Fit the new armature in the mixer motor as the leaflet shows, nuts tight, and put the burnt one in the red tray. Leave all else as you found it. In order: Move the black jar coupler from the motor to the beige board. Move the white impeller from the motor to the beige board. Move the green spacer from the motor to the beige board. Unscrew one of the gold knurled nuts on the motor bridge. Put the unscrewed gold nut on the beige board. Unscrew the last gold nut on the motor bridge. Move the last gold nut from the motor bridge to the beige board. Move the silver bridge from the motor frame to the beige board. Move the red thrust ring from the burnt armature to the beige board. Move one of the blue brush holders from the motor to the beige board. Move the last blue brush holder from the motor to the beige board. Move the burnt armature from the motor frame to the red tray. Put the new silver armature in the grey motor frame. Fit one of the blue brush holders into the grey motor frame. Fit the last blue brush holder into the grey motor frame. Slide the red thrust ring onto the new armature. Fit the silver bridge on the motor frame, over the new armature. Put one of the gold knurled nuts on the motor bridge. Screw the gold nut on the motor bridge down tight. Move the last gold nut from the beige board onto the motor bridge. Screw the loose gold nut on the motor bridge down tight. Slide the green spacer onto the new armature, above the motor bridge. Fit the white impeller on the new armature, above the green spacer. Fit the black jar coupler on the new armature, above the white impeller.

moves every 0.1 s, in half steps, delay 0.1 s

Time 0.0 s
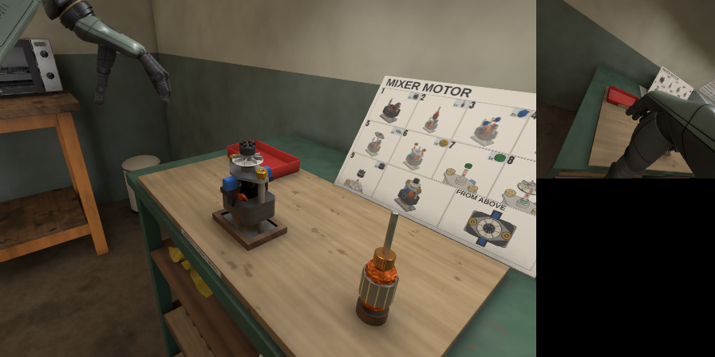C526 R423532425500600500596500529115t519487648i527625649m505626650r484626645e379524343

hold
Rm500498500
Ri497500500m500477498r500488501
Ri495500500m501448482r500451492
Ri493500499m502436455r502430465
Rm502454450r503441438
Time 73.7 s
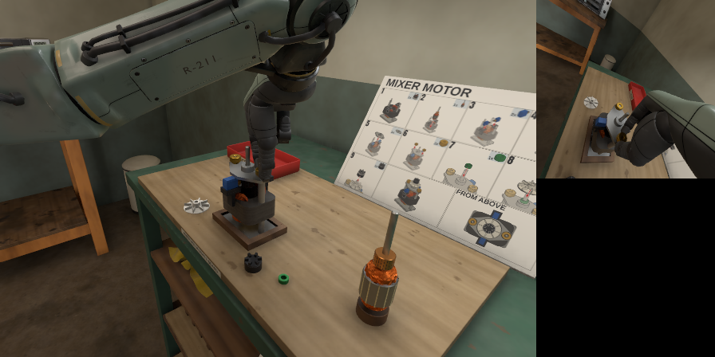C526 R499547362500600500478500598008t521537648i521574650m508554576r487551567e430512315

R498498499500528500500
R498500499498558499500t499497500i499502500
R499500497498574499500t500496500i499503500
R498498499501582498500t500497500
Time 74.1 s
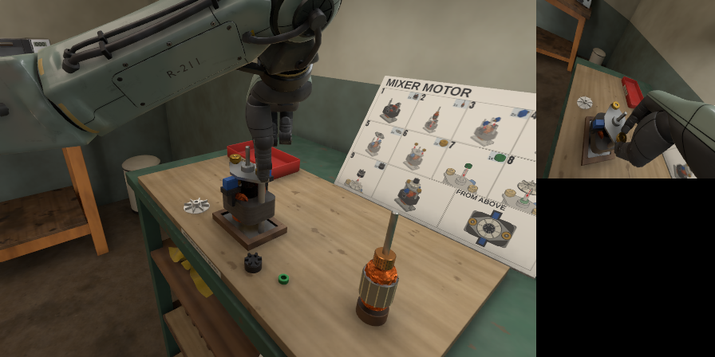C526 R499547362500600499508501600011t520535648i521576650m508554576r487551567e421518313

R498500499501582498500t500499500i500503500m500498504r500498505
R500500500500578500500m500498505r500499506
R500500500500576500500i500501500m500499509r500499506
R498500499499574497500m500500507r500499507
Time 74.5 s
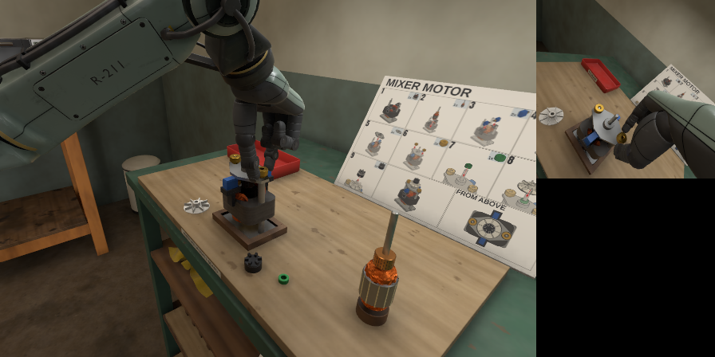C526 R499547362499600500564500577014t520533648i521579650m508552581r487550572e408525313

R498500499499574497500t499500500m500501505
R498500499499572497500m500500503r500499504
R498500499498572499500m500500503
R499500502498572499500r500500501
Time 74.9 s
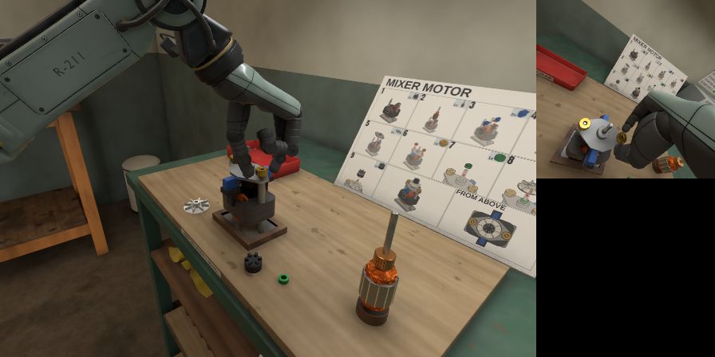C526 R499547361500600500595500530014t519533648i521579650m508552587r487549579e401527316

R499500502498572499500r500500501
R500500500498574499500
R500500500498572499500
R499500502498548499500
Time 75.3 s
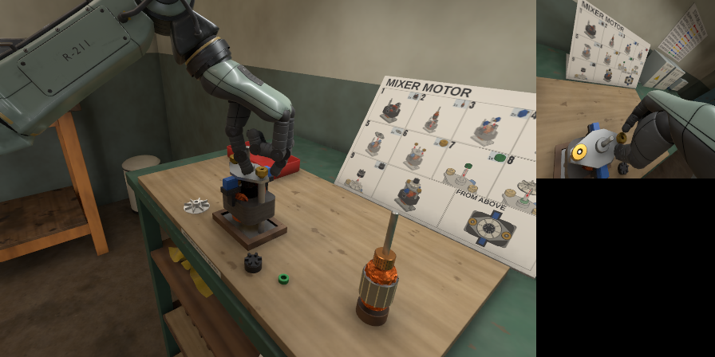C526 R499547361500600501597500474014t519533648i521579650m508552589r487548580e403525323

R499500502497518501500
hold
hold
Ri500499500
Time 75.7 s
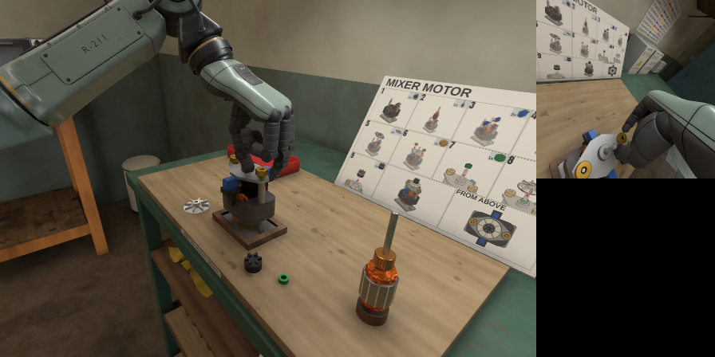C526 R499547361500600500592500460014t519533648i521579650m508552589r487548580e404524325

R500502500t500504500i500495500
hold
R500502500t500504500i500494500
Rt500504500i501494500
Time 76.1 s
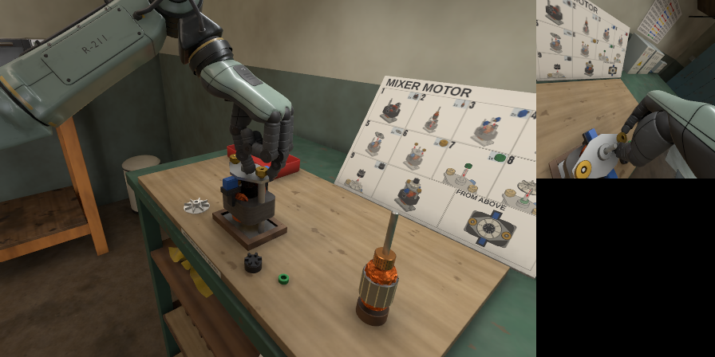C526 R499547361500600500592500461008t519537648i521574650m508552589r487548580e404524325

R500500500500494500500i500497500
R500500500500470500500t500499500
R500500500502444501500t500505498i501492497m500500499r500500499
R500500500502432501500t501511497i502486496m500500496r500500496
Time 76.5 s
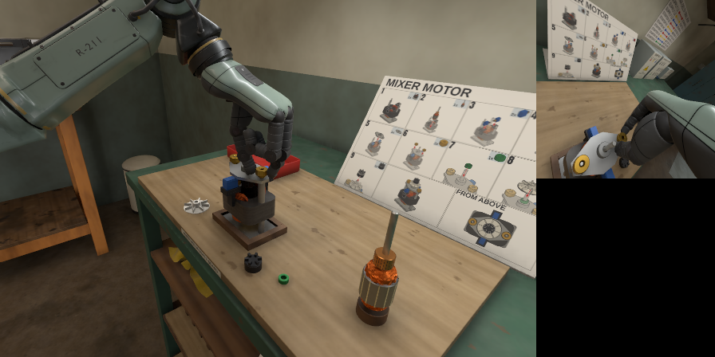C526 R499547361500600500598500483006t520537648i521573651m508552589r487548580e402526321

R500500500500430500500t501515496i503483495
R500500500501428498500i503484495m500500496r500500496
R500500500503426499500i503484494m500500496r500500497
R500500500502428501500m500500496r500500497
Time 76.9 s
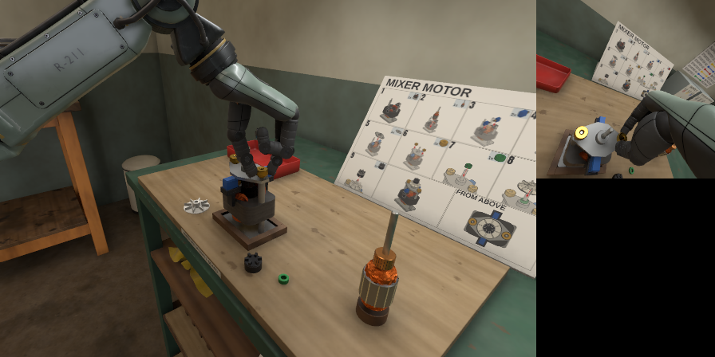C526 R499547361501600499593500537004t519539648i522572650m508552584r487549575e402527315

R500500500502428501500t502514496m500500496r500500497
R500500500502426501500m500500496r500501497
R500500500501426503500
R500500500501424503500i502485495m500500497r500501497
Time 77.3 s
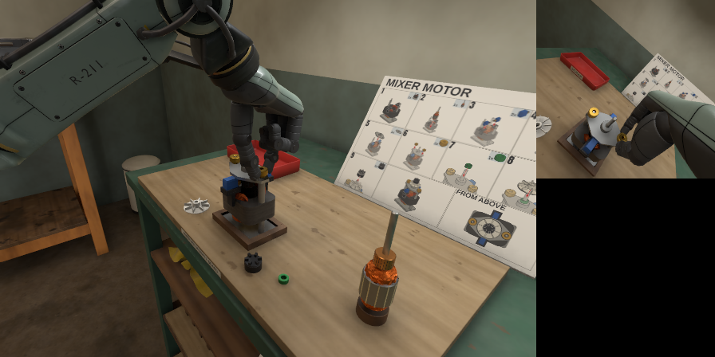C526 R499547362501600500558500581004t519538648i522571650m508552579r487549571e410524313

R500500500499420502500
R500500500500422500500m500501498r500501498
R500498500501428503500
R500498500501446503500t503515496m500502499r500502499
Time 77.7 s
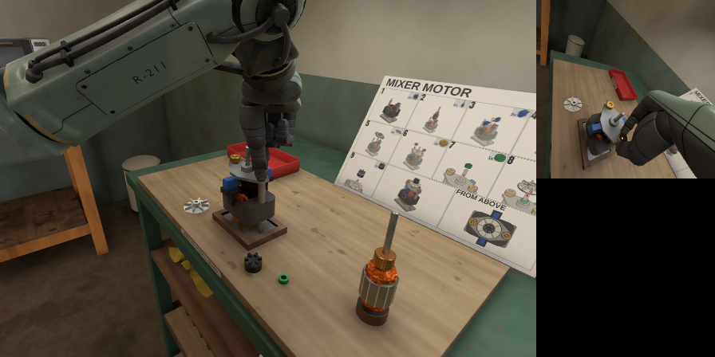C526 R499547362501600500503500600005t519538648i522571650m508553577r487550568e423517313

R500496500
R500496500499494502500
hold
R500498500
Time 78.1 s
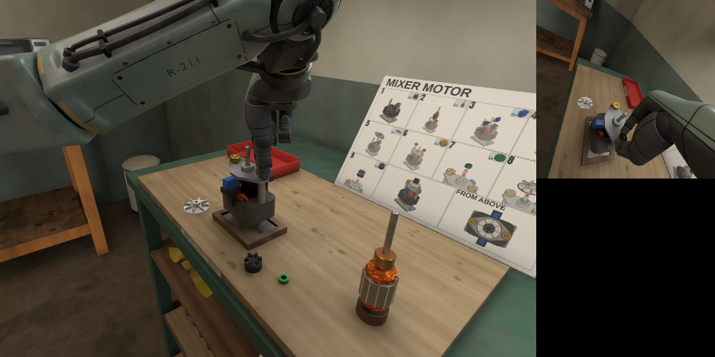C526 R499546362500600500492500600005t519538648i522571650m509554576r487552568e427514314

hold
hold
R500494500t504518495i503482494
R498488499t504518494
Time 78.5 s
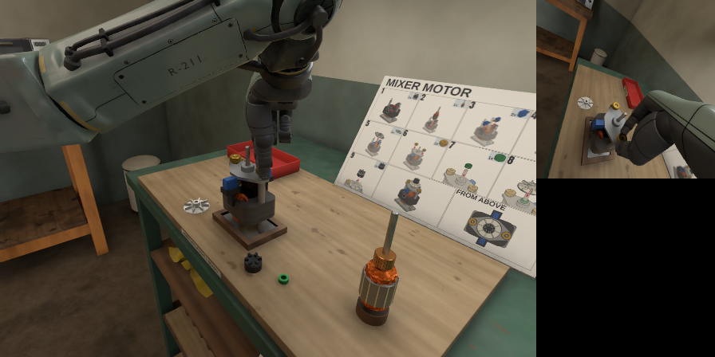C526 R499546362500600500492500600005t519539648i522571650m509554576r487552568e427514314

R500484500
R500486500t503518494i503481493
R500492500
hold
